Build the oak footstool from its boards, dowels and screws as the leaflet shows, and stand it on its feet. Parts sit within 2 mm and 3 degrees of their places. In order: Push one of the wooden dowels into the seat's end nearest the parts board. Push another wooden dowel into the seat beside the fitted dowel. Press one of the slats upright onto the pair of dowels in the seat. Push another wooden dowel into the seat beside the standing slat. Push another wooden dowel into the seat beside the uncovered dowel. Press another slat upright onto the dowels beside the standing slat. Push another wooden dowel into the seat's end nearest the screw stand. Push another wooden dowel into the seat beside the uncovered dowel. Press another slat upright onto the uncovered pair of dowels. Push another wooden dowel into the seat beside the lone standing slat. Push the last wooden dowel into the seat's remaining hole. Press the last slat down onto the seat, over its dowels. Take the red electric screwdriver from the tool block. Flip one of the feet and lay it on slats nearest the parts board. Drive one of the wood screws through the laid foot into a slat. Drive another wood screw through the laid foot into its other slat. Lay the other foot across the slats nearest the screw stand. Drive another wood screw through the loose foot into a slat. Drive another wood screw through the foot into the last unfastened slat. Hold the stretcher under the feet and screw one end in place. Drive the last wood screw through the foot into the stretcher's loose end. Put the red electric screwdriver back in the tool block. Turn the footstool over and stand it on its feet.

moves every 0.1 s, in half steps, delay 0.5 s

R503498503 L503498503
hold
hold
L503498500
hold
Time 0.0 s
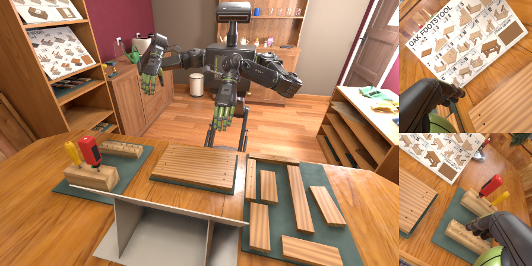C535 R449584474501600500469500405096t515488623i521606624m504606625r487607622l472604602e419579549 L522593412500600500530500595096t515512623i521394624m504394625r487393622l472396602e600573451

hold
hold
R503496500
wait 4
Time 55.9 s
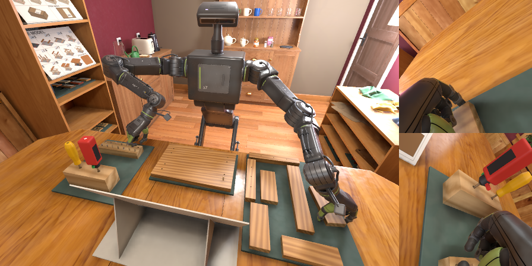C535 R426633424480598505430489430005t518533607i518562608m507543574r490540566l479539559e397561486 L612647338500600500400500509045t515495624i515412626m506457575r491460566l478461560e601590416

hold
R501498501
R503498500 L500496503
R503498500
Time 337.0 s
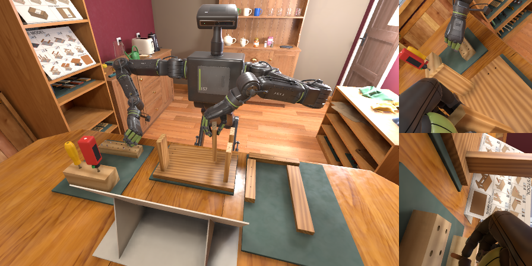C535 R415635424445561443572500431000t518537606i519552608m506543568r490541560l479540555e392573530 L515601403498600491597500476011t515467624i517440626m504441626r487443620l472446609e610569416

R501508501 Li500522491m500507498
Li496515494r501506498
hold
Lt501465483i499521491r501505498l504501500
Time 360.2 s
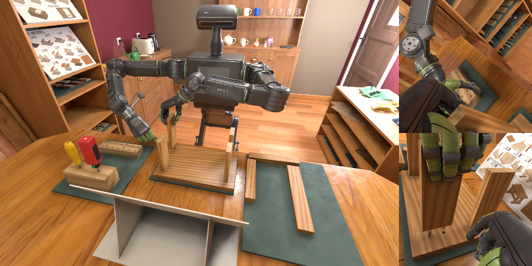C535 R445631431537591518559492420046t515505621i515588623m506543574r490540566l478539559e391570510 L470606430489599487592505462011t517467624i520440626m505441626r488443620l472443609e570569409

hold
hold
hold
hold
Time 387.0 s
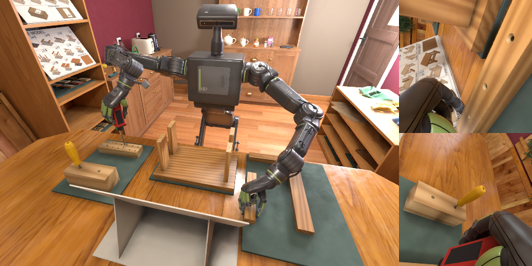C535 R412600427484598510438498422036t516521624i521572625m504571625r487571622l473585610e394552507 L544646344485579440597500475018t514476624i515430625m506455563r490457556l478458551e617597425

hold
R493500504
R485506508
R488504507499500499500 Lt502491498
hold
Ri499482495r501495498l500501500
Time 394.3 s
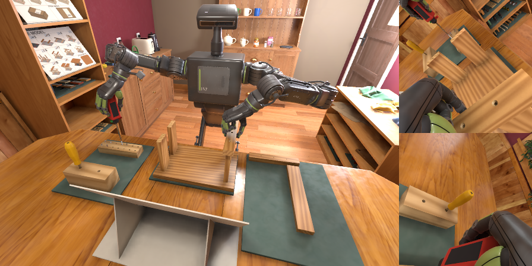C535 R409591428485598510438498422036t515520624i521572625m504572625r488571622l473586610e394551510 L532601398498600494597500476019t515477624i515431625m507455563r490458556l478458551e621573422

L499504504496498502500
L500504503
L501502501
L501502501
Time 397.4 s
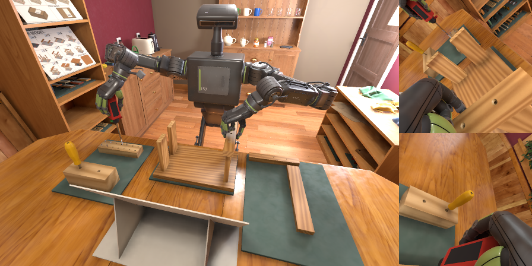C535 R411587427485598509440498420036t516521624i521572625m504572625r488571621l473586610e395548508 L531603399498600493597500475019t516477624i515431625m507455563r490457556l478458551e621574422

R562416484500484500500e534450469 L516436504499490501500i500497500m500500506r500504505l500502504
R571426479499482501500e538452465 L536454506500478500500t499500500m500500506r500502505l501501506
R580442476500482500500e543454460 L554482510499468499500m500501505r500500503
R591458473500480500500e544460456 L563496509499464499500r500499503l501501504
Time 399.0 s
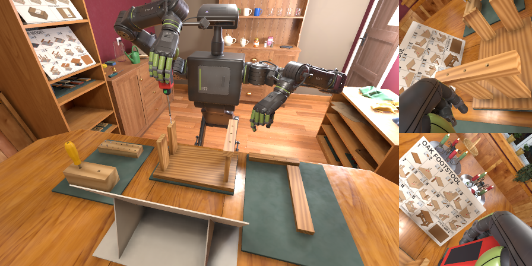C535 R479549404483598501488499401036t516521624i521572625m504572625r488571621l473586610e432515473 L564598403505599490591500542029t515484624i515422625m507457574r490460566l479461560e648570454

R595498471499482501500e578508463 L558540511499464499500
R592502471500482500500e580512468 L560540512499464499500
R585506470499484499500e575516472 L558540511499464499500
R564520475499488499500e557520477 L558540511500464497500
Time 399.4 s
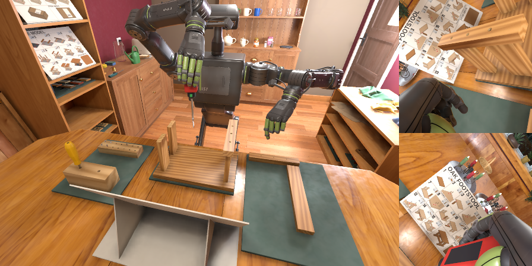C535 R501549397483599499502499400036t516521624i521572625m504572625r488571621l473586610e447515464 L578607405508599492576500565029t515484624i515422625m507457574r490460566l479461560e654570470

R539530482 L560540509500464497500
R514522491499498499500 L557542509499464499500
L554546510497466497500
L538552509499476499500e501504517
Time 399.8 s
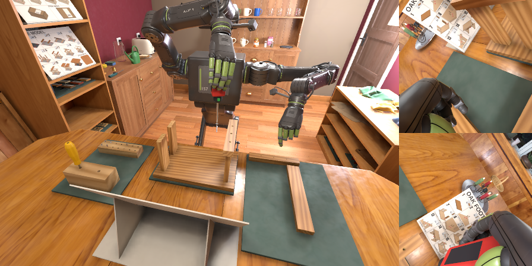C535 R522550390483598497516499401036t516521625i521572625m504572625r488571621l473586610e464518456 L591617407510599493555500584029t515484624i515422625m507457574r490460566l479461560e656567483

L520554505499486499500
L507536501
hold
hold
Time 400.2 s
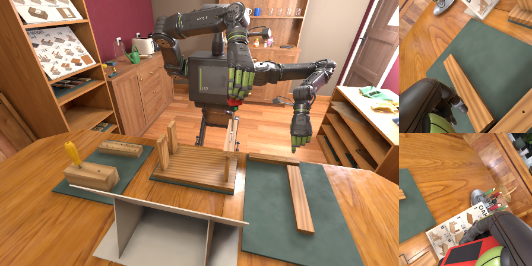C535 R530555386484599495520499402036t516521624i521572625m504572625r488571621l473586610e468520454 L605627408512599496530500595029t515483624i515422625m507457574r490460566l479461560e656565491

hold
hold
hold
L496498502
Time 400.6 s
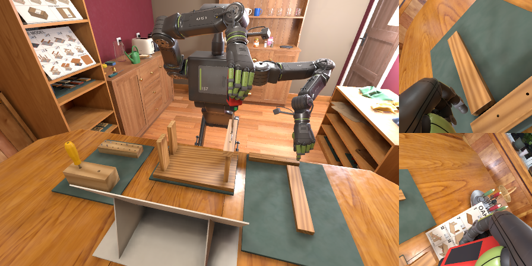C535 R530555386484599495520498402036t516521624i521572625m504572625r488571621l473586610e468520454 L609636409513599497521500598029t515483624i515422625m507457574r490460566l479461560e656567490

hold
hold
hold
R494494497
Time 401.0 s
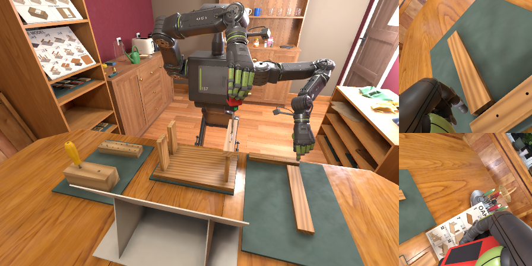C535 R530555386484599495520498402036t516521624i521572625m504572625r488571621l473586610e468520454 L609636409514599497521500598029t515483624i515422625m507457574r490460566l479461560e656567490

R491490492501502501500
R493490493
Rt500531490
hold
hold
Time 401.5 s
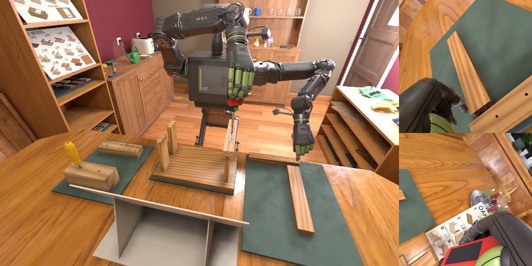C535 R530555386484599495520498402036t516521625i521572625m504572625r488571621l473586610e468520454 L609636409514599497521500598029t515483624i515422625m507457574r490460566l479461560e656567490

hold
hold
R494494503
hold
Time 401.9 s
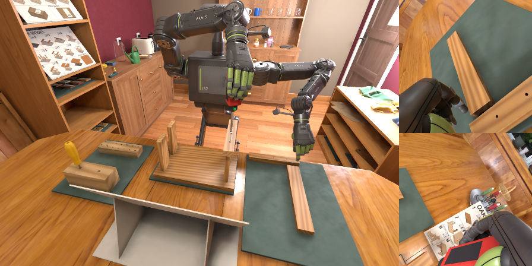C535 R529554384483599496519499402036t515521624i521572625m504572625r488571621l473586610e469521454 L609636409514599497521500598029t515483624i515422625m507457574r490460566l479461560e656567490

hold
hold
R499502501499500499500
R499510499e498512493
R497512500e497516489
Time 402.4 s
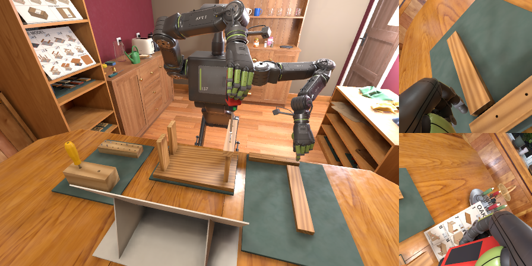C535 R529554384483599496519499402036t515521624i521572625m504572625r488571621l473586610e469520454 L609636409514599497521500598029t515483624i515422625m507457574r490460566l479461560e656567490

R497508500e498514490
Re503508494 L499496501
R499498504
hold
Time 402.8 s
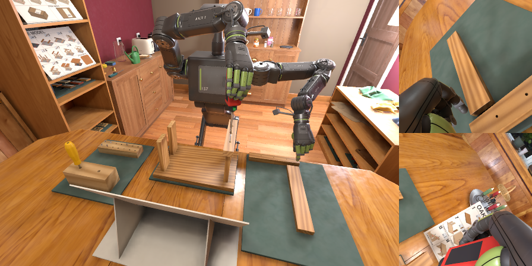C535 R529555384484599495519499402036t515521624i521572625m504572625r488571621l473586610e468521453 L609636409514599497521500598029t515483624i515422625m507457574r490460566l479461560e656567490

hold
R499504501499502501500t502531490
R499512501
R497516503
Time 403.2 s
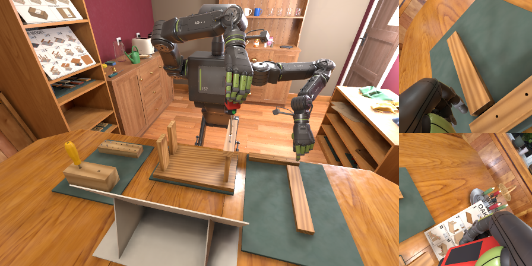C535 R529557384484599496519499402036t515521624i521572625m504572625r488571621l473586610e467524452 L609636409514599497521500598029t515483624i515422625m507457574r490460566l479461560e656567490

R497516503
R497514503
R497512503
R497508503
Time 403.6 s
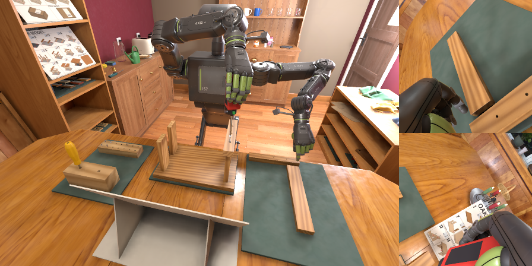C535 R529559384483598495518498402036t515521624i521572625m504572625r488571621l473586610e467524451 L609636409514599497521500598029t515483624i515422625m507457574r490460566l479461560e656567490

R497510503
R499512501
R499514501
hold
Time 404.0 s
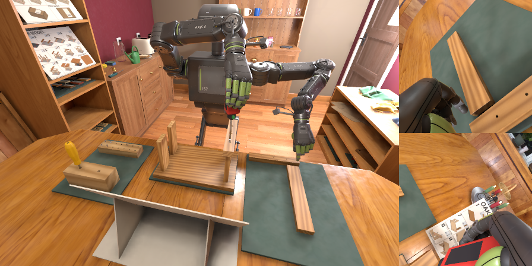C535 R529562384483598495518498402036t515521624i521572625m504572625r488571621l473586610e466525451 L609636409514599497521500598029t515483624i515422625m507457574r490460566l479461560e656567490

R496516502
hold
Rt505531490r500496499
hold
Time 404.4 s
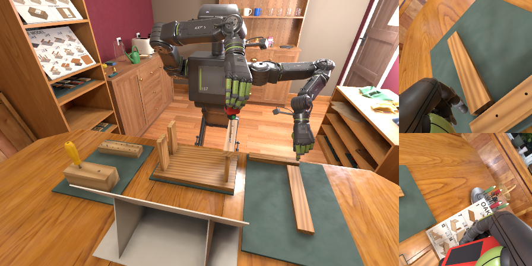C535 R529562384484598494518497402036t514520624i521571625m504572625r488572621l473586610e466525451 L609636409514599497521500598029t515483624i515422625m507457574r490460566l479461560e656567490

hold
hold
hold
R497514500
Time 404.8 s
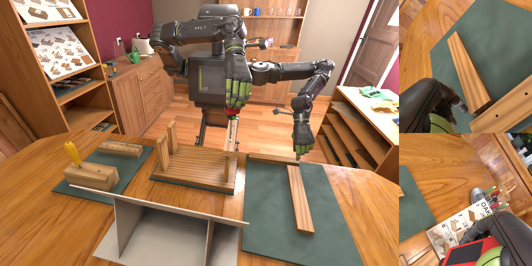C535 R529562385484598494519497402036t514520624i521571625m504572625r488572622l473586610e465525451 L609636409514599497521500598029t515483624i515422625m507457574r490460566l479461560e656567490

hold
hold
hold
hold
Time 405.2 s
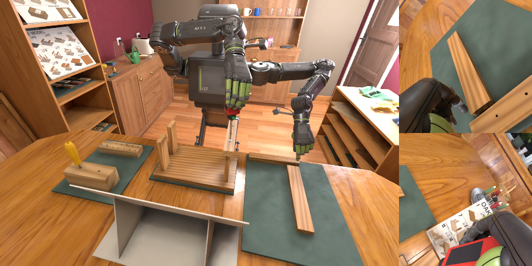C535 R529563385484598494519497402036t514520624i521571625m504572625r488572621l473586610e465525451 L609636409514599497521500598029t515483624i515422625m507457574r490460566l479461560e656567490

R497514500
R496516502
Rt506531490
hold
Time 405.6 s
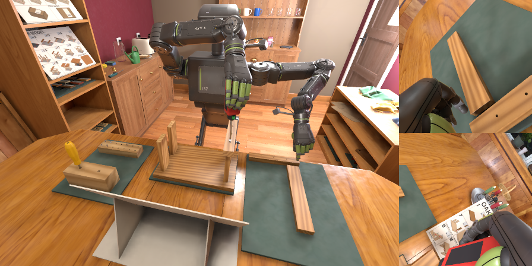C535 R529563385484598494519497402036t514520624i521571625m504572625r488572621l473586610e465525450 L609636409514599497521500598029t515483624i515422625m507457574r490460566l479461560e656567490

R496516499
hold
R497516500
hold
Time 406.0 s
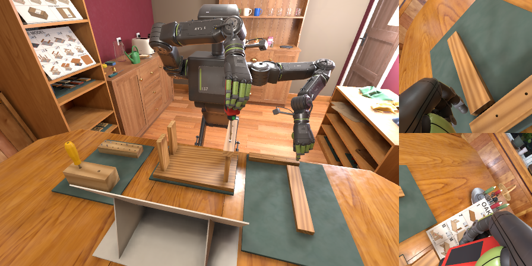C535 R529563385484598494519497402036t514521624i521571625m504572625r488572621l473586610e465525450 L609636409514599497521500598029t515483624i515422625m507457574r490460566l479461560e656567490

hold
hold
R496526502
R497534503
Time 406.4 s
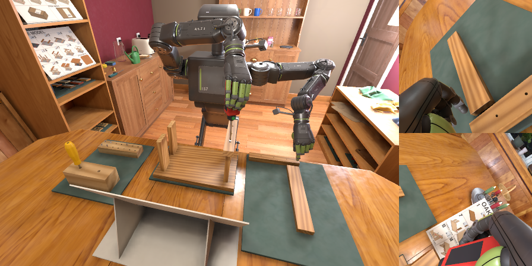C535 R529563385484598494519497402036t515520624i521571625m504572625r488572621l473586610e465525450 L609636409514599497521500598029t515483624i515422625m507457574r490460566l479461560e656567490

R497536503t504531490e497522486
R497536500e497526483
hold
hold
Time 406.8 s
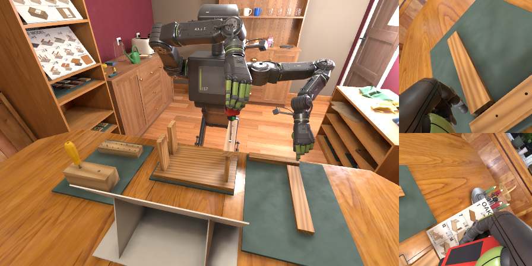C535 R529564385484598494519497402036t514520624i521571625m504572625r488572621l473586610e465525450 L609636409514599497521500598029t515483624i515422625m507457574r490460566l479461560e656567490

R496534499
R494534500
R494536500
hold
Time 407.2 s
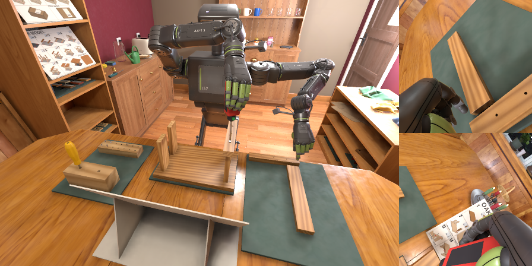C535 R529564385484598492519496402036t512520624i521571625m504572625r488573621l473586610e464527449 L609636410514599496521501598029t515483624i515422625m507457574r490460566l479461560e656567490

hold
hold
R496534499t506531491i499484496r500496499
R496534499
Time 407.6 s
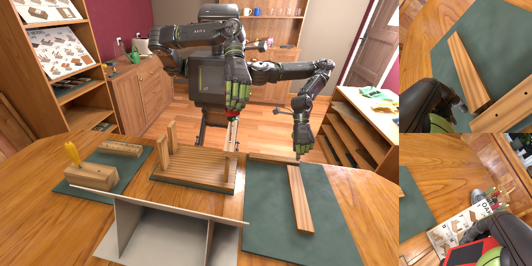C535 R529565385484598492519496402036t512520624i521571625m504572625r488573621l473586610e464528449 L609636410513599497521501598029t515483624i515422625m507457574r490460566l479461560e656567490

R494534500
R494534500
R494534500
R494534500
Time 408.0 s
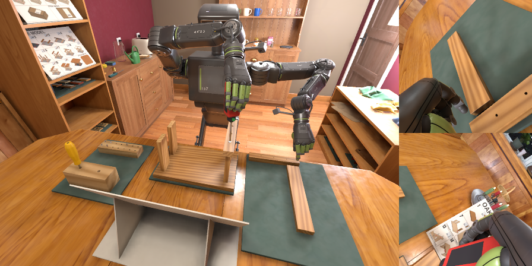C535 R529565385484598493519496402036t512520624i521571625m504572625r488573621l473586610e464528449 L609636410514599497521501598029t515483624i515422625m507457574r490460566l479461560e656567490

R496534499
R496534499
R494534500t508531491m500490497r500496499
R493536502
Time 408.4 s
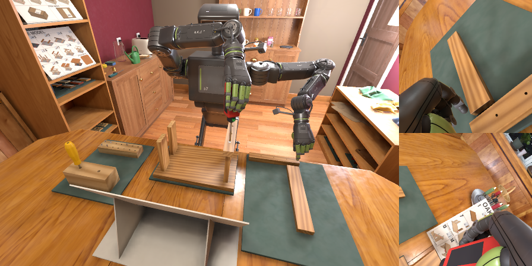C535 R529565385484598492519496402036t511520624i521571625m504572625r488574621l473586610e463528449 L609636410514599497521501598029t515483624i515422625m507457574r490460566l479461560e656567490

Rr500496499
hold
R493538499
hold
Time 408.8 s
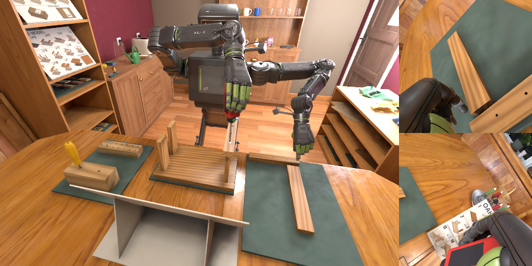C535 R530566385485598492520495402036t507520623i521570625m505573625r488576621l472587610e463528449 L609636410513599497521501598029t515483624i515422625m507457574r490460566l479461560e656567490

hold
hold
hold
hold
hold
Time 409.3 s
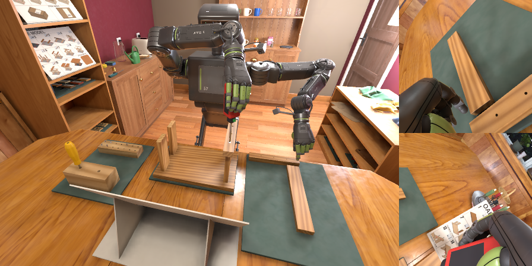C535 R529566385485598491520495402036t506521623i522569625m505573625r488577621l472587610e463528449 L609636410514599496521501598029t515483624i515422625m507457574r490460566l479461560e656567490

hold
R493516499 L496518499
R493494496 L493536502
R493474496 L496536502
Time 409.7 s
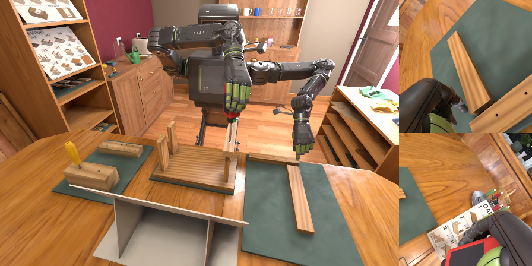C535 R529566385485598491520495402036t506521623i522569625m505573625r488577621l472587610e463528449 L609636410514599497521501598029t515483624i515422625m507457574r490460566l479461560e656567490

R496460499t506531490i499483495r500497500l501501500 L497526503
R497466503t501531490 L497516506
L499506507500500500500
Rt500531490l500501500 L502502507
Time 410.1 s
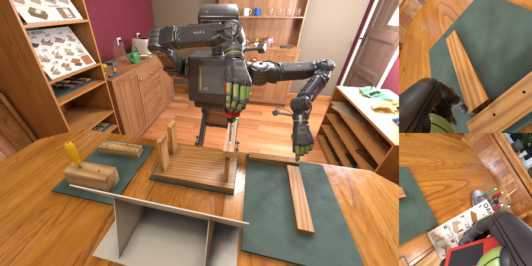C535 R529565384484599494520497402036t510521624i522571625m505573625r488576621l472586610e464528449 L608640410514599497521500598029t515483624i515422625m507457574r490460566l479461560e656567489

L502504507
R499496501t499531490l501501500 L500510506
L497514503i500501500
L499510501
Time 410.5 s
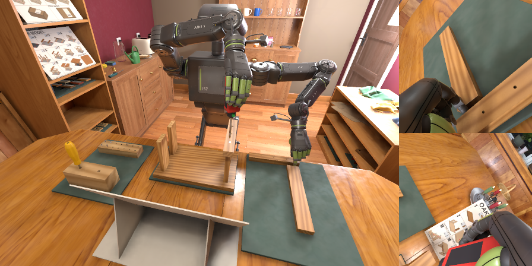C535 R529560384483598495518498402036t512521624i521571625m504572625r487574621l472587610e466527449 L608644410514599497521500598029t515483624i515423625m507457574r490460566l479461560e656567487

Rt499530490r501498500l501499500
hold
Rt498530490l500498501
L499498501
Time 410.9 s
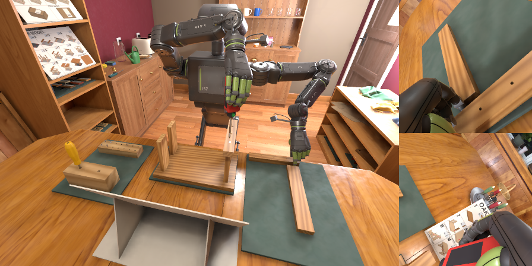C535 R529560384483598495518499402036t511521624i521571625m504572625r487574621l473589609e466527449 L609647411514599497521500598029t515483624i515422625m507457574r490460566l479461560e656567487

Li500499500
Lt500496500i500505500
hold
Rt498531490l501500500 Lt500496500i500505500
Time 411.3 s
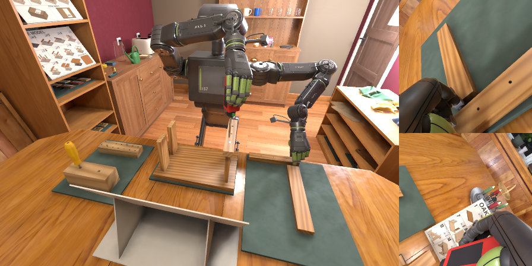C535 R529560384483598495518498402036t509520624i521571625m504572625r488575622l473588609e466527449 L609647411513599497521500598028t515484624i515423625m507457574r490460566l479461560e656567487

Lt500497500i500499500
Lt500497500
Rt497531490 Lt500497500
Lt500497500
Lt500497500
